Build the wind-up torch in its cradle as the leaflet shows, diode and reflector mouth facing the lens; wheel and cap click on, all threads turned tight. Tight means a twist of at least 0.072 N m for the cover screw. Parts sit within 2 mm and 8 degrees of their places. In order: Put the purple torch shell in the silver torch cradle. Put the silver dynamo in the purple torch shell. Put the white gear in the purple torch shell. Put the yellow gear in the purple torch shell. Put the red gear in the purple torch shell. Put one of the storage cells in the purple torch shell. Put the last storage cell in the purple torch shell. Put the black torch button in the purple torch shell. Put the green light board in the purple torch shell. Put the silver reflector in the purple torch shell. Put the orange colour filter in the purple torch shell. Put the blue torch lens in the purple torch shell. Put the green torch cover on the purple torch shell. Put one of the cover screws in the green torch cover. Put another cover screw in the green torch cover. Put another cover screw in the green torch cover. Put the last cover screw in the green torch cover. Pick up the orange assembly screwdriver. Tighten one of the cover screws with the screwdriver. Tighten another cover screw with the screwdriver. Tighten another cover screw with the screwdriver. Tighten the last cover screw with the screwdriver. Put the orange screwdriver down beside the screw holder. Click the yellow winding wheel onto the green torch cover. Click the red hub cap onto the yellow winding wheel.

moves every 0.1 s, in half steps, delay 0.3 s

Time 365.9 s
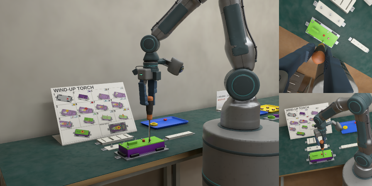C508 R512556547499600501575500566032e585431532

R502502481497626503500
R497502480497624503500
R494502483497624503500
R488502484497624503500
R487502489499624502500
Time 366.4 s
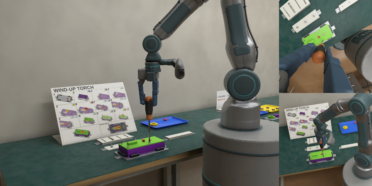C508 R514556543500600501593500464032e586431531

R486502491499624504500
R485502496499626504500
R484502500501626504500
R483502504501624504500
R486502510501624504500
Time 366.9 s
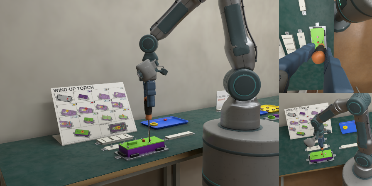C508 R511556540502600500511500401032e583431530

R489502513501624504500
R491502514502626501500
R496502517502626501500
R498502519502624501500
R504502517502624501500
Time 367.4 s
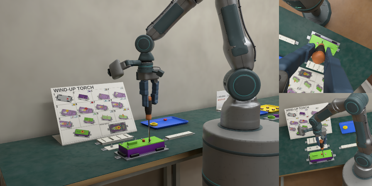C508 R507556541501600499416500445032e580432531

R506504515502616500500
R506504509502576500500
hold
R504502499500506500500
hold
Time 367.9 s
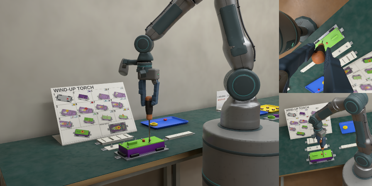C508 R506556545500600499412500548032e579432532

hold
R504492499
R503484497500492500500
R502484489500450500500
R502490481502404500500
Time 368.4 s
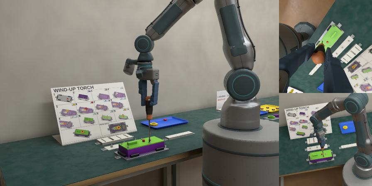C508 R506556545500600500420500560032e579432532

R505498478502378500500
R508498482500374500500
R513498485498374500500
R516498488498374500500
R520498491500374500500
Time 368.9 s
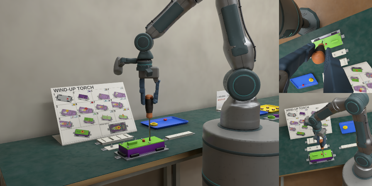C508 R506554542500600501400500497032e581432531

R521498495500376498500
R520496497500376498500
R519498502500374498500
R520498507500374500500
R519498512500374500500
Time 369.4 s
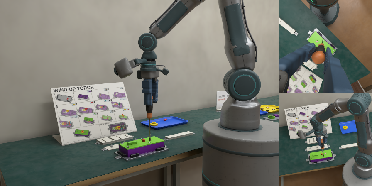C508 R510554539500600500458500409032e584431530

R515498513500374500500
R512498516501374498500
R508498517501374498500
R505498519502372500500
R500498518502372500500
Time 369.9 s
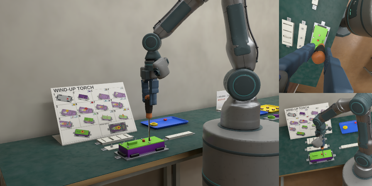C508 R514555542500600500563500423032e587431530

R498498517502374500500
R493498514502374500500
R489498513502374500500
R488498509502374501500
R489498505500382502500
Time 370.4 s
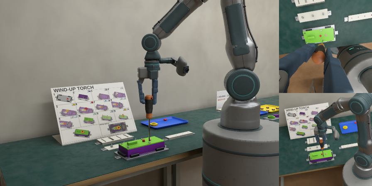C508 R514555546500600500597500523032e586431531

R496498501500422502500
hold
hold
R502496500500500500500
R502498501500498500500
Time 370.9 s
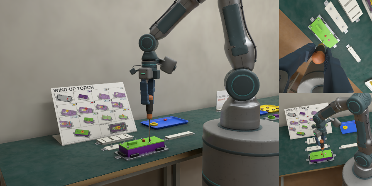C508 R511555548500600500542500591032e583431532

hold
hold
R504500499500502500500
R504504499500504500500
R504506499500512500500
R506504499498526500500
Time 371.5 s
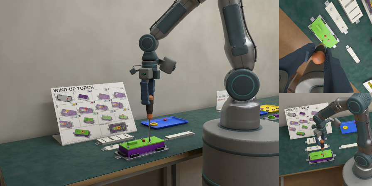C508 R511555548500600500541500591032e584431532

R513504495500564500500
R518504489500600500500
R519502485498620500500
R514502482498624500500
R510502481496624501500
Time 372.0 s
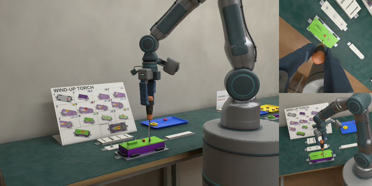C508 R512556548500600500560500580032e584431532

R505502480496624501500
R502502481497624503500
R497502480497624503500
R492502483497624503500
R488502484499624502500
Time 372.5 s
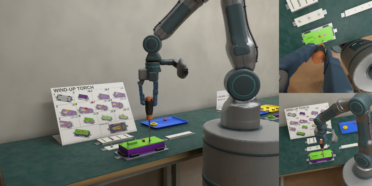C508 R514556544500600501599500485032e586431531

R487502487499624502500
R486502491499624504500
R485502497499626504500
R484502500501626504500
R484502504501624504500
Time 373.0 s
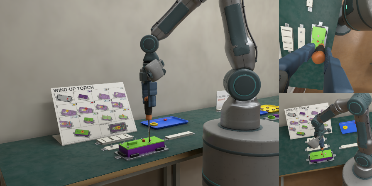C508 R512556540502600501532500405032e584431530

R485502508501624504500
R489502513500624502500
R491502514502624501500
R496502517502624501500
R500502518502624501500
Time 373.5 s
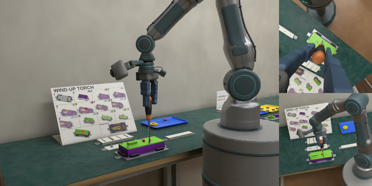C508 R508556540501600499430500429032e580432531

R502502518502626500500
R504504516501618498500
R504504509501576498500
R505502503502530500500
hold
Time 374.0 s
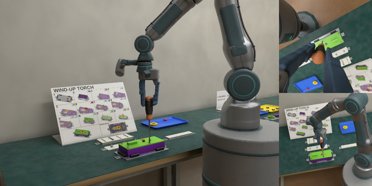C508 R506556544500600498405500530032e579432532

hold
R504492499
R503484497500492500500
R503484489500450500500
R504490481500404500500
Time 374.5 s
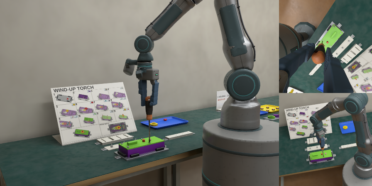C508 R506556545500600499420500560032e579432532

R505496478502378500500
R510498481500374500500
R515498484498374500500
R518498488498374500500
R518498491500374500500
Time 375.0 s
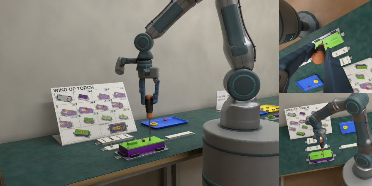C508 R506554542501600500400500508032e581432531

R519498495500376500500
R520498499500376498500
R521498503500374498500
R520498507500374498500
R517498512500374500500
